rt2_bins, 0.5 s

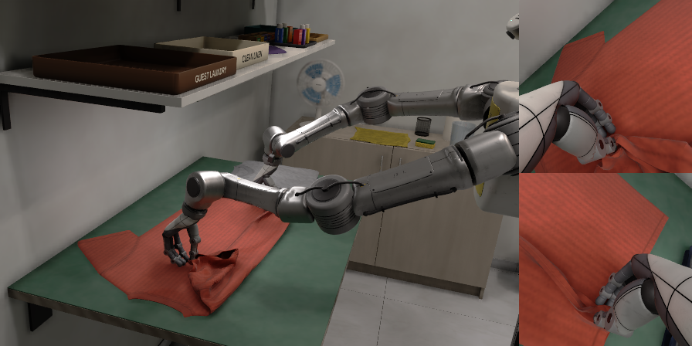R 746 -205 32, -50 0 -87, 87 0 -50, 8, tips 17 38 134, 25 63 135, 6 63 135, -11 63 131. L 818 259 32, -26 0 -97, -97 0 26, 6, tips 17 -40 134, 25 -62 135, 6 -62 135, -12 -62 131. Base. Camera 227 1342 720, 33 -88 -33, -93 -37 6

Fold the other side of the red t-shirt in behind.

0 134 128 131 128 128 128 215 128 128 127 128 130 128 128 131 128 128 131 128 133 128 130 128 128 128 216 128 129 127 128 125 128 128 125 128 128 125 128 128 128 128
